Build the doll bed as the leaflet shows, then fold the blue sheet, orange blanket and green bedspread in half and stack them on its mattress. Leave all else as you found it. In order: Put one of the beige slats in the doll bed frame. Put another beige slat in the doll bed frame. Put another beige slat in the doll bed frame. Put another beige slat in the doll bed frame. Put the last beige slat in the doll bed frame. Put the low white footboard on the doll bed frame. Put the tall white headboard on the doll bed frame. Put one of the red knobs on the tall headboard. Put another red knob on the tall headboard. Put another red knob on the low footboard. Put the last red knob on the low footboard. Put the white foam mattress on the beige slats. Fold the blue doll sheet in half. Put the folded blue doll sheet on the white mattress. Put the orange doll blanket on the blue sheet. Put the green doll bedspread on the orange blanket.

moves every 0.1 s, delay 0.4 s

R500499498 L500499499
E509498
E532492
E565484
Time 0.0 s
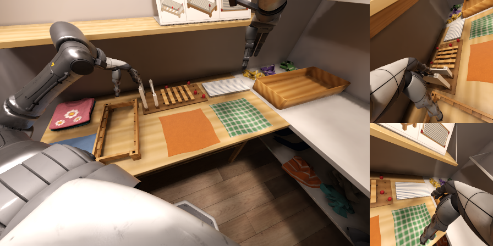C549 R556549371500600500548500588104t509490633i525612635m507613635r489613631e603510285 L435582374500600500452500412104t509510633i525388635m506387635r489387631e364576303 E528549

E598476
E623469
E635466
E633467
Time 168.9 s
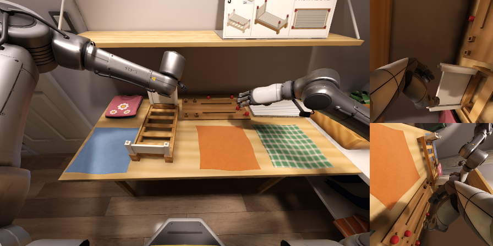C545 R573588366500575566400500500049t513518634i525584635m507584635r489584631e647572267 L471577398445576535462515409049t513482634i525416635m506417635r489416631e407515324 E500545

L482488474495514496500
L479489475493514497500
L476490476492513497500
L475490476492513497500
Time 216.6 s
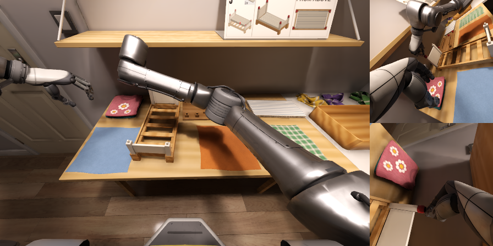C545 R453573403536575556416500554000t517543635i518556636m507547575r489544567e532564331 L396572354505597522421518441049t513482634i525416635m506417635r489416631e346534247 E500545

Rt500501499i500501500m500500499r500501500
Rt501502498i501498499m500500502r500500502
Rt501504498i501496499
R504499496t501504498i501497499m500500503r500499502
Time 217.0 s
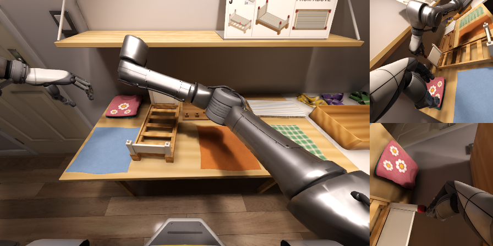C545 R453573403536575556416500554000t517544635i518555636m507547573r489544564e532564331 L396572354505597522421518441049t513482634i525416635m506417635r489416631e346534247 E500545

R508498493t500501500i500499500m500500504r500499503
R513497488t499495500i499506500m500500505r500499505
R518497483t499493500i499508500m500500505r500499505
R523497480500499500500t499495500i499506500r500500503
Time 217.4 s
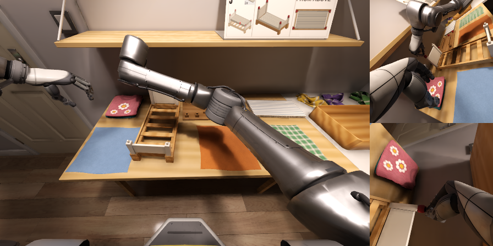C545 R453573403536575556416500554000t517544634i519557636m507547574r489544566e533564331 L396572354506597522421518441049t513482634i525416635m506417635r489416631e346534247 E500545

R527497480i499504500e529505504
R532499482499499500500t499497500i499503500e533503504
R537502485499498499500e536508502
R540504487499497500500t499496500i499503500
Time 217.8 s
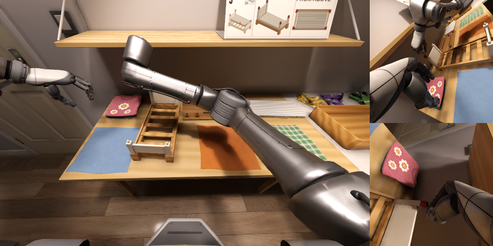C545 R459572397535575556415500553000t517539634i518562636m507547579r489543571e541568332 L396572354506597522421518441049t513482634i525416635m506417635r489416631e346534247 E500545

R542505489499497500500i499503500
R543506489499497500500t499497500i499504500
R543507490498497500500
R543507493498497500500t500497500i500503500
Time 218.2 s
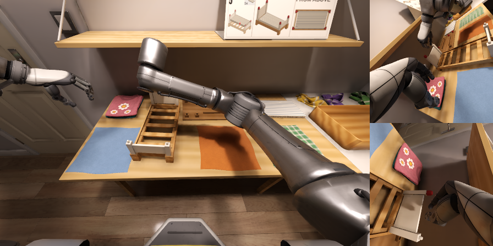C545 R473573390534575558414500551005t516536634i517566636m507547580r489543571e557572333 L396572354506597522421518441049t513482634i525416635m506417635r489416631e346534247 E500545

R541509497499497500500
R539511504499497500500t500497500i500503500
R537514511499497500500t499495500i500506500
R535516516499496500500t499492500i500509500
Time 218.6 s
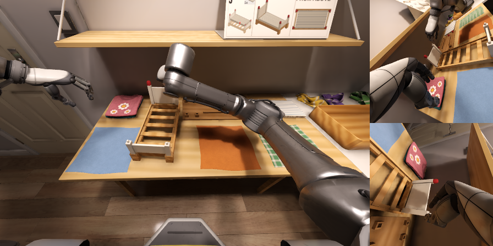C545 R491575385530576558411500546010t516532634i516569636m507547580r489543571e575578329 L396572354506597522421518441049t513482634i525416635m506417635r489416631e346534247 E500545

R534518519500496500500t499492500i500509500
R535517520500496500500t499494500
R535518520499496500500
R534518520500497500500
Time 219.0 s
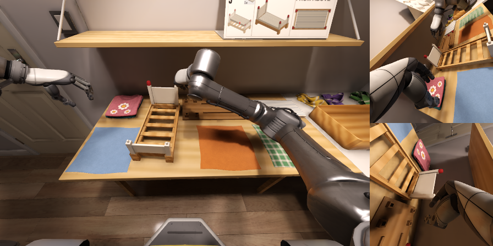C545 R507581388527576559409500541016t515528634i516574636m507547580r489543571e591583323 L396572354506597522421518441049t513482634i525416635m506417635r489416631e346534247 E500545

R533517520500497500500
R531517519500496500500
R529516519500496500500
R522515518500497501500
